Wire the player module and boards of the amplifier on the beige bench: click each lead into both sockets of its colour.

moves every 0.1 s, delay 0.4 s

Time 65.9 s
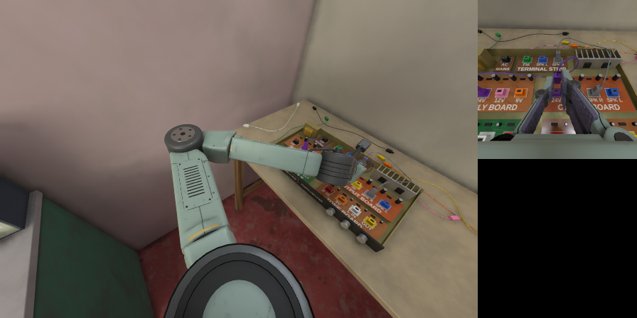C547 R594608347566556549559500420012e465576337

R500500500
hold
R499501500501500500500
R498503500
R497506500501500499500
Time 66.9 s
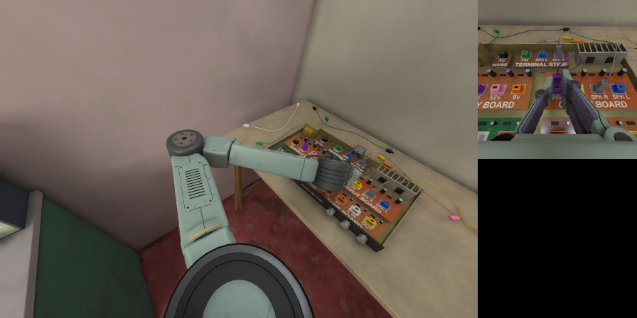C547 R594613347566556550559501420012e465580336

R501505501
R501506501500499501500
R501508501
R501510501499500502500
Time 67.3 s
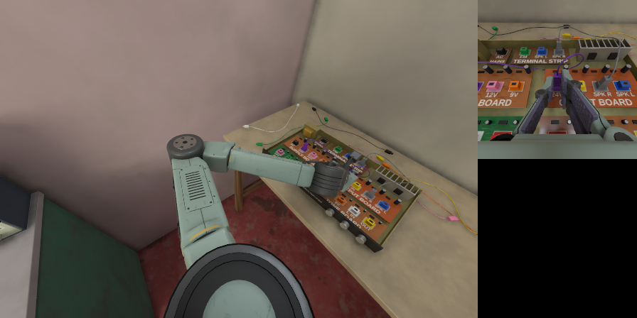C547 R593617347567555550559501420012e464583336

R501512501
R501513502497500503500
R501515502
R501514502497500503500
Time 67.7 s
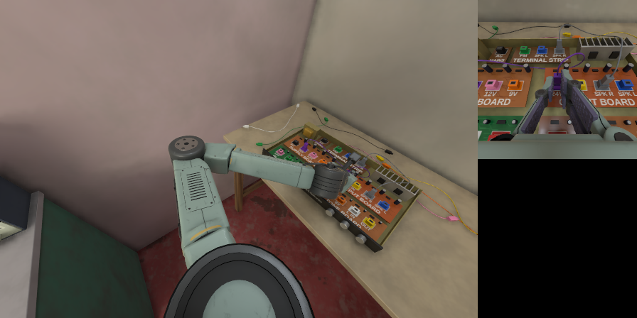C547 R594618348566555551560502420012e465584336

R502516502
R502517502497500504500
R502516501
hold
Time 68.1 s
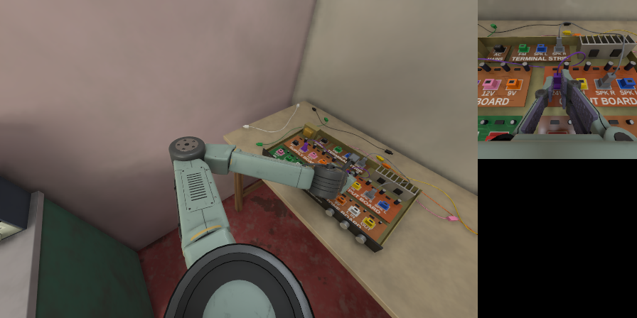C547 R594619348566555550560502420012e465585336

R501511501
R500505500498500501500
R500500500499500500500
hold
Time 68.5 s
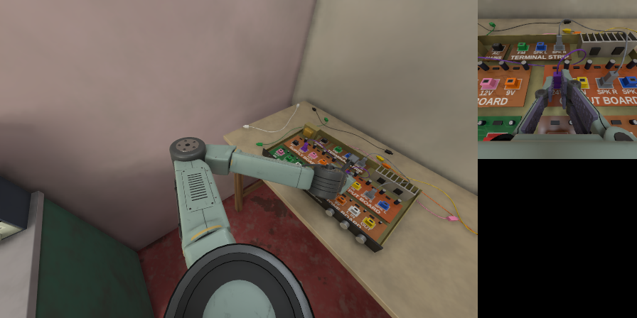C547 R594621348566556550559502420012e465585336

hold
R500503500500500501500
R500505500e502498501
R500508500499500502500e502496502
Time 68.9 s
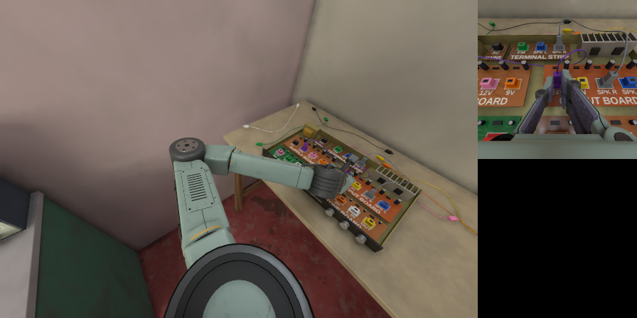C547 R594621348566556550559501420012e465585336

R500510501
R500513501498500503500
R501515501497500503500
R501516501497500504500
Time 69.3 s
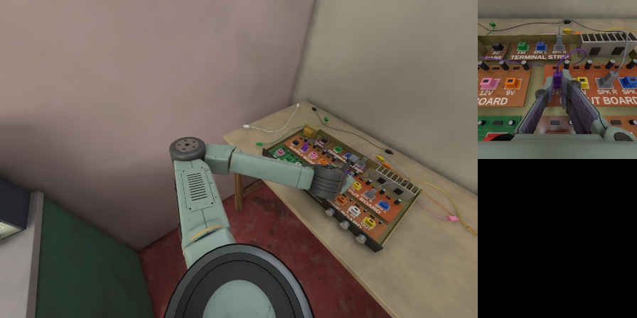C547 R594620348566556550559502420012e465585336

R501517501
hold
hold
R500510501498500502500
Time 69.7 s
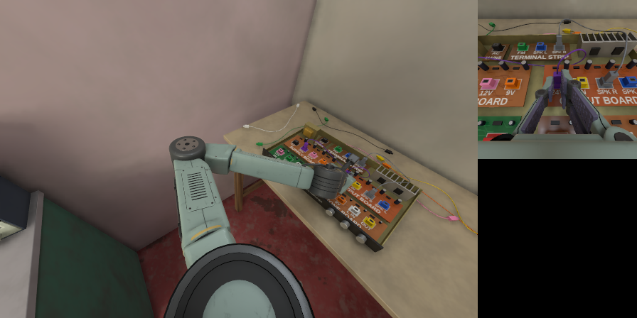C547 R594620348566556550559502419012e465584337

R500504500499500501500
R500502500
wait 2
R500500500500500500500
R500499500
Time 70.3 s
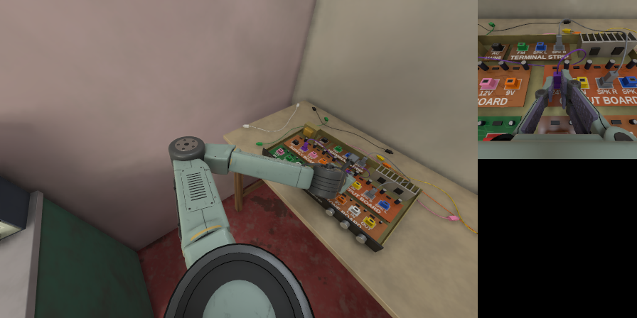C547 R594620348566556550559502419012e464584336

R499499500501500500500
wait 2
R500499500500500500518
hold
R500500500501500500500
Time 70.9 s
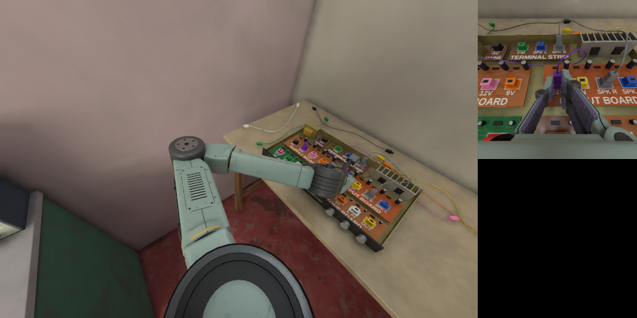C547 R594620348566556550559502419012e465584336

R499501499
R498498498498500502500
R496494497496500505500
R494487496495500507500e503468504
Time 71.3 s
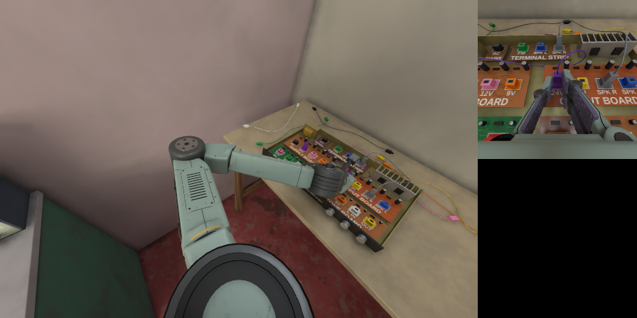C547 R594620348566556550559502419019e465584336

R493481494494500508500e503464503
R494472494494500508500e504463502
R498464493495500507500e508463502
R504460487495500507500e517461503
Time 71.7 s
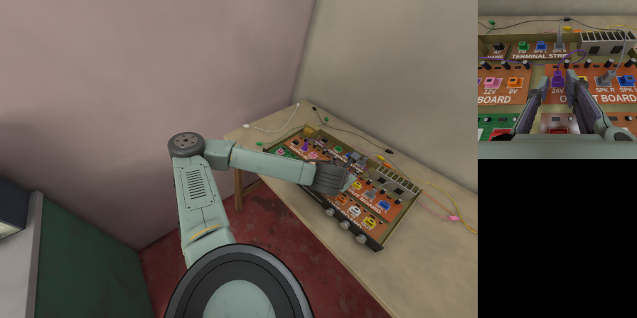C547 R592618347564561548559502419030e465581336

R509462478493500509500
R514470466490500513500
R518478455487500517500
R522488446485500520500
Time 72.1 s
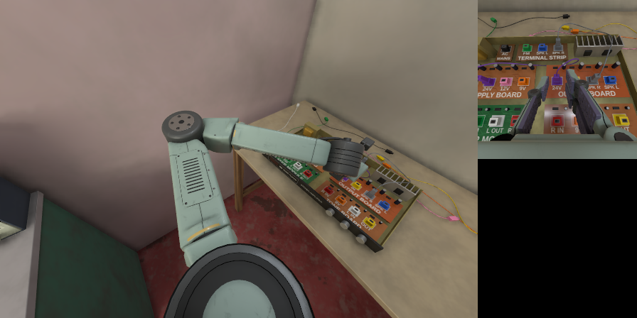C547 R591606344557570543559502419030e467566337

R524495441484501521500
R525499439484501521500
R525499439485500520500
R524500439486500518500
